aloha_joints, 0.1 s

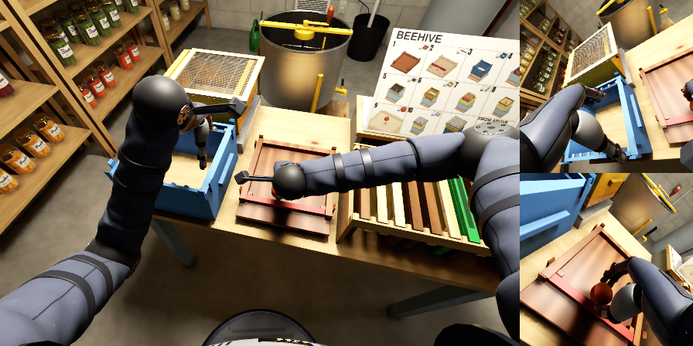R joints 75 28 -109 109 29 -77 105, 496 -70 111, 1 0 -100, 99 -12 1, 35, tips 15 22 124, 24 72 125, 7 71 125, -10 43 56, -22 41 51. L joints 35 9 -26 121 8 -115 30, 510 109 291, 0 0 -100, -100 0 0, 96, tips 15 12 123, 21 -106 124, 4 -106 125, -13 -107 122, -28 -104 102. Torso joints 701. Base. Camera 123 -3 703, 59 -2 -81, -4 -100 0
[0.614, 0.149, -0.458, 2.109, 0.131, -2.012, 0.522, 1.00, 0.015, 0.012, 0.123, 0.021, -0.106, 0.124, 0.004, -0.106, 0.125, -0.013, -0.107, 0.122, -0.028, -0.104, 0.102, 1.300, 0.486, -1.899, 1.905, 0.508, -1.351, 1.841, 0.36, 0.015, 0.022, 0.124, 0.024, 0.072, 0.125, 0.007, 0.071, 0.125, -0.010, 0.043, 0.056, -0.022, 0.041, 0.051, 0.701, 0.000, 0.000, 0.000]

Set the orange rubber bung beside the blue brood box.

[0.612, 0.149, -0.458, 2.110, 0.131, -2.010, 0.522, 1.00, 0.015, 0.012, 0.123, 0.021, -0.106, 0.124, 0.004, -0.106, 0.125, -0.013, -0.107, 0.122, -0.028, -0.104, 0.102, 1.260, 0.349, -1.891, 1.897, 0.503, -1.463, 1.915, 0.21, 0.016, 0.038, 0.121, 0.023, 0.064, 0.123, 0.007, 0.063, 0.123, -0.011, 0.043, 0.055, -0.021, 0.041, 0.051, 0.701, 0.000, 0.000, 0.000]
